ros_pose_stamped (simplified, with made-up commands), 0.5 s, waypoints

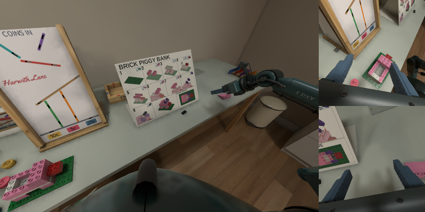R 572 -381 103, 66 31 -68, 43 -90 0, 84. L 229 471 223, 59 -49 -64, -64 -76 -1, 73. Base. Head -5 43. Camera 112 -7 439, 73 -6 -68, -9 -100 0
right_pose: {position: {x: 0.5721, y: -0.3807, z: 0.1025}, orientation: {x: -0.894, y: -0.203, z: -0.389, w: 0.087}}
right_gripper: {position: 0.0838}
left_pose: {position: {x: 0.2286, y: 0.4714, z: 0.2226}, orientation: {x: 0.850, y: -0.312, z: 0.400, w: 0.142}}
left_gripper: {position: 0.0734}
base: {forward: 0.0000, left: 0.0000, turn_left: 0.000}
head: {pan: -0.089, tilt: 0.752}

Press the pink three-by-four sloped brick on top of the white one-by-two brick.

right_pose: {position: {x: 0.6201, y: -0.4865, z: 0.0619}, orientation: {x: -0.907, y: -0.130, z: -0.396, w: 0.053}}
left_pose: {position: {x: 0.2287, y: 0.4714, z: 0.2229}, orientation: {x: 0.850, y: -0.312, z: 0.400, w: 0.142}}
base: {forward: 0.0000, left: -0.0002, turn_left: 0.000}
